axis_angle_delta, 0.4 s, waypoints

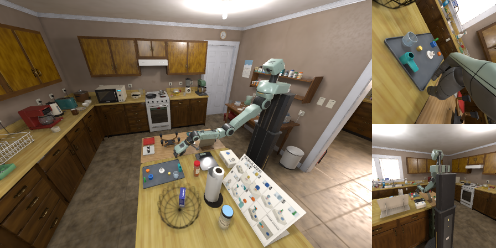R 896 11 993, 11 -33 -94, 97 23 4, 10, tips 20 36 148, 21 77 150, 8 53 90, -14 48 80. Base. Camera 1090 860 1822, -26 -83 -49, -96 29 1

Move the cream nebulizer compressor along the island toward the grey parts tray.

position: -14.8 3.9 2.3; rotation: 0.14 0.03 -0.99 10.5; gripper: 1.0; thumb: 0.0 0.1 0.0; index: 0.0 0.1 0.0; middle: 0.0 0.0 0.0; ring: 0.0 0.0 0.0
base: 0.0 0.0 0.0
